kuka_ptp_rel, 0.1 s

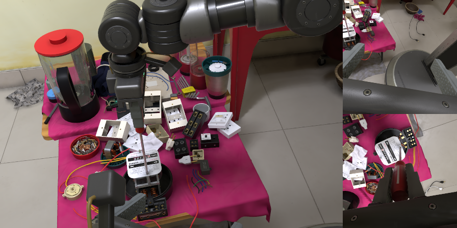R joints 4 0 8 85 -1 -89 -2, 433 -305 283, 0 0 -100, 9 100 0, 20. L joints 59 28 -103 84 -37 33 -154, 369 45 428, -45 -74 -49, -87 50 5, 110. Torso joints 773. Camera 371 296 808, -1 -75 -66, -99 8 -9

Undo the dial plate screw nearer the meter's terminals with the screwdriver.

R: PTP_REL {A1 0.25, A2 0.47, A3 0.78, A4 -0.49, A5 -5.61, A6 0.19, A7 -7.14}
R: GRIP(0.0)
L: PTP_REL {A1 0.00, A2 -0.03, A3 0.00, A4 -0.05, A5 -0.01, A6 0.02, A7 0.01}
